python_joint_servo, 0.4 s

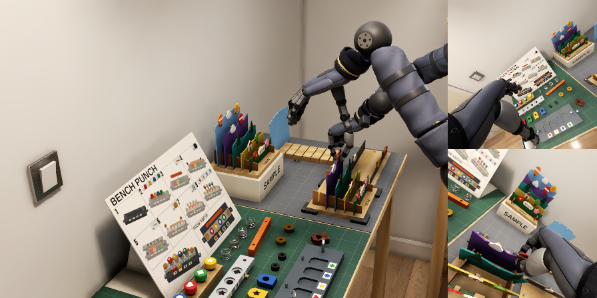R joints 55 14 -84 106 16 -94 87, 476 39 138, 5 1 -100, 100 -3 5, 0, tips 15 36 124, 16 56 126, 7 45 63, -10 43 56, -22 42 51. L joints 3 73 39 118 79 -100 17, 403 459 432, 0 0 -100, -100 0 0, 96, tips 15 12 123, 21 -106 124, 4 -106 125, -13 -107 122, -28 -104 102. Torso joints 812. Base. Camera 50 1599 929, 42 -80 -43, -89 -45 -4
right.servo_j([0.958, 0.240, -1.472, 1.849, 0.280, -1.642, 1.516])
right.gripper.move(0.000)
right.move_thumb(0.015, 0.036, 0.124)
right.move_index(0.016, 0.056, 0.126)
right.move_middle(0.007, 0.045, 0.063)
right.move_ring(-0.010, 0.043, 0.056)
right.move_little(-0.022, 0.042, 0.051)
left.servo_j([0.057, 1.271, 0.675, 2.061, 1.380, -1.743, 0.295])
left.gripper.move(0.096)
left.move_thumb(0.015, 0.012, 0.123)
left.move_index(0.021, -0.106, 0.124)
left.move_middle(0.004, -0.106, 0.125)
left.move_ring(-0.013, -0.107, 0.122)
left.move_little(-0.028, -0.104, 0.102)
torso.move(0.812)
base.move(0.000, 0.000, 0.000)

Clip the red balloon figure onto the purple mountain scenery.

right.servo_j([0.943, 0.242, -1.483, 1.834, 0.265, -1.623, 1.520])
right.move_thumb(0.017, 0.050, 0.119)
right.move_index(0.018, 0.041, 0.120)
right.move_little(-0.021, 0.041, 0.052)
left.servo_j([0.058, 1.272, 0.674, 2.059, 1.380, -1.742, 0.295])
